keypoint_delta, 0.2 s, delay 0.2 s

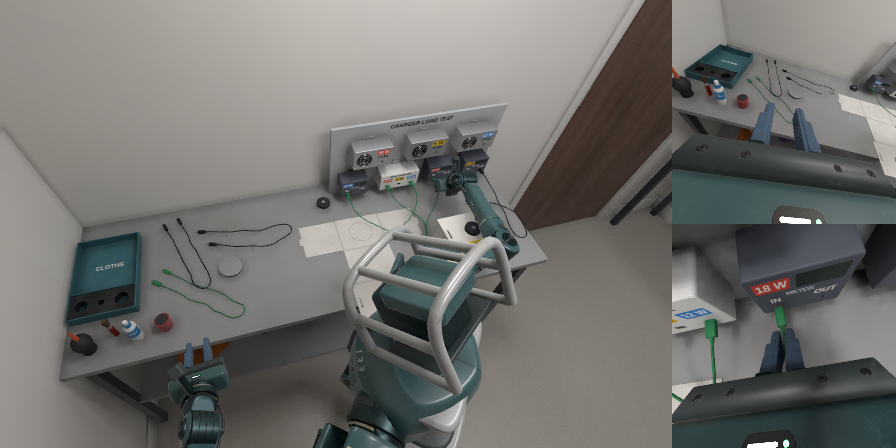R 446 1082 1050, -17 77 61, 96 0 28, 6. L -285 866 311, -31 38 87, 94 -1 34, 27. Base. Camera 1139, 3 79 62, 100 -3 0

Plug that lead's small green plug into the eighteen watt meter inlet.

R496499512496500500505500502 B500500500
